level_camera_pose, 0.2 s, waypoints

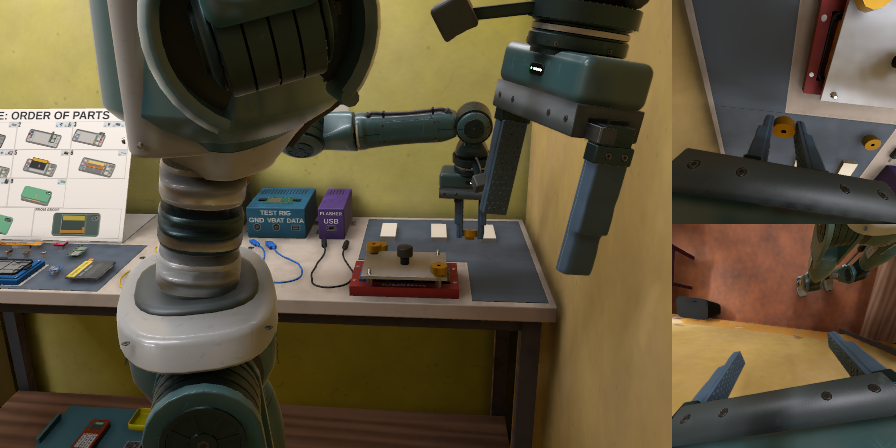R 136 162 456, -17 98 -2, -21 -2 98, 110. L 237 429 1177, 3 99 13, -97 0 25, 27. Base. Camera 500, -1 33 94, 100 3 0
R534541364483598498479498598110 L559607544503599513403500525027 B500500500

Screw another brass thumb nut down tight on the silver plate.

L551607540491598516402494480024
